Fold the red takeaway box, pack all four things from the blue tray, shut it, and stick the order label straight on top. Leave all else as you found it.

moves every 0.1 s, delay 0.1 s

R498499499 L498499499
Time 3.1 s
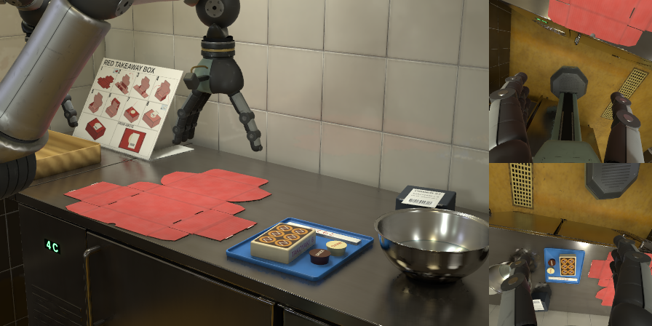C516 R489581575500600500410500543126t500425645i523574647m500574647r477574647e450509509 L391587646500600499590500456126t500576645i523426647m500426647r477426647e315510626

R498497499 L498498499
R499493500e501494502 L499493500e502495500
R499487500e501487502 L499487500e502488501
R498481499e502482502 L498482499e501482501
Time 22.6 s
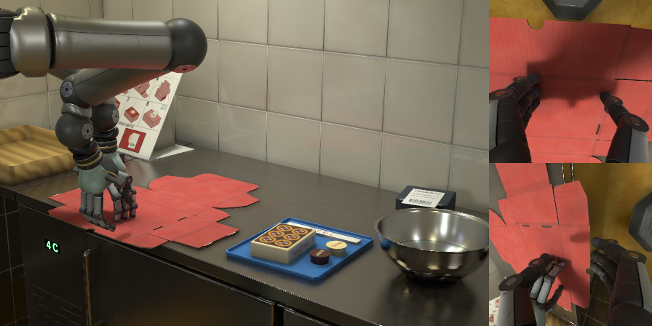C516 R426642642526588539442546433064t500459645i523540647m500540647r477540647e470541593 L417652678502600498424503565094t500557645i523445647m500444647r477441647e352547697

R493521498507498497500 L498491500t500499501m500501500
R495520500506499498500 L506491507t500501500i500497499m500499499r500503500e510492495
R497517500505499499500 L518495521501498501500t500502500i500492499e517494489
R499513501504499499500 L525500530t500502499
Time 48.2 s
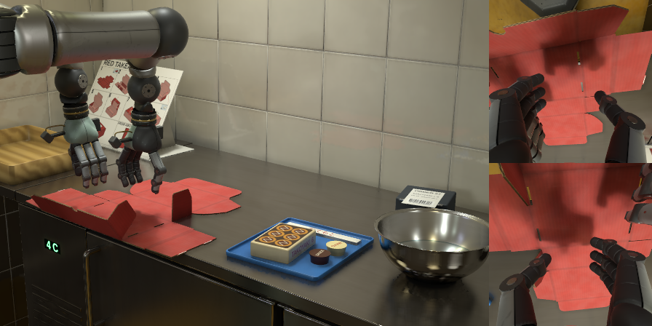C516 R437636675495600503423494564063t500459645i523539647m500540647r477539647e460537606 L401630683510599502445504584079t500549645i523452646m500452647r477452647e331531707

R489517490499500498500t500495500i500505500m500505500r500505500 L472485494501519496500t500497500i500502500r500501500
R490519490499500498500t500497500i500502500m500502500r500502500 L472490494500519497500t500492500i500504500m500504500r500502500
R492520492499500499500t500494500i500505500m500505500r500505500 L474495494501518498500t500498500i500502500m500502500r500501500
R494521494499500499500t500498500i500502500m500502500r500502500 L473499493501518498500t500497500i500503500m500504500r500503500
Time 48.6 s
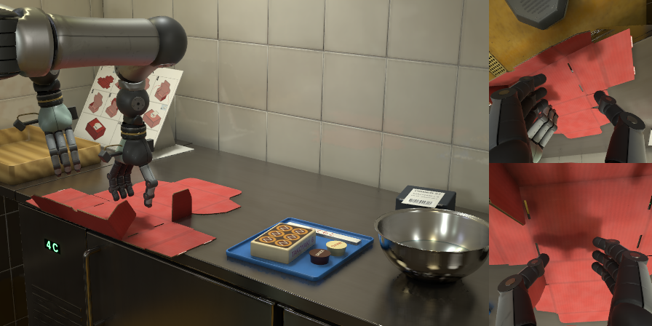C516 R432643671498600501423498564070t500455645i523543647m500543647r477543647e459542607 L389623681517599500471505596074t500547645i523455646m500455647r477456647e315527710

R496518496499500499500t500495500i500505500m500505500r500505500 L473500493501518498500t500498500i500503500m500503500r500504500
R498515498t500497500i500503500m500503500r500503500 L472501493502519498500t500492499i500506500m500506500r500506500
R500512498t500494500i500506500m500506500r500506500 L473502493502519498500t500498500i500502500m500502500r500502500
R500509498t500497500i500502500m500502500r500502500 L474502491501519498500t500499500i500501500m500501500r500501500
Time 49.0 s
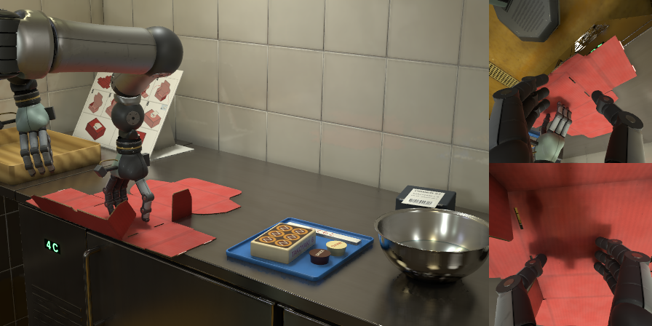C516 R431651670500600500423500564078t500451645i523547647m500547647r477547647e457547609 L378623679520598497499503600066t500543645i523459647m500459647r477459647e301528710

R500509498t500495500i500505500m500506500r500506500 L476502489502519499500t500500501i500501500m500501500r500501500
R500510499i500505500m500506500r500507500 L479504489502519499500t500499500i500501500r500501500e482500497
Ri500506500m500507500r500508500 L483505488502519499500t500495500i500502500m500502500r500502500e484502498
Rt500497500i500506500m500508500r500507500 L485507487503518498500t500499500e490507498
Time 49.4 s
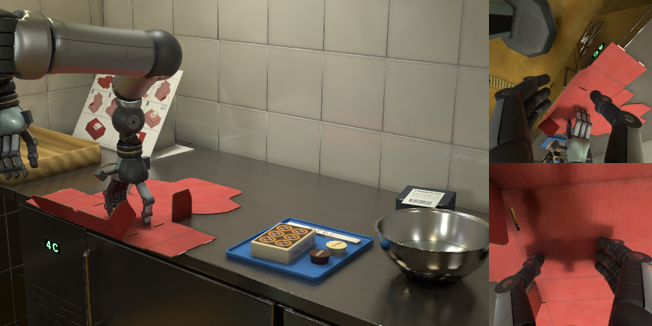C516 R431652670499600501423498564083t500448645i523549647m500549647r477549647e457548608 L367624674521598494528500596062t500541645i523460647m500461647r477461647e289529709

Rt500496499i500506500m500508500r500508500 L486512485503518499500t500499500i500501500m500501500r500501500e494508499
Ri500506500m500508500 L487515484503518499500t500493499i500504500m500504500r500504500e498509500
R499510498t500496499i500506500m500508500r500508500 L489517483504519499500t500498500i500501500m500501500r500501500
Rt500496500i500506500m500508500 L492514486503514499500t500499500
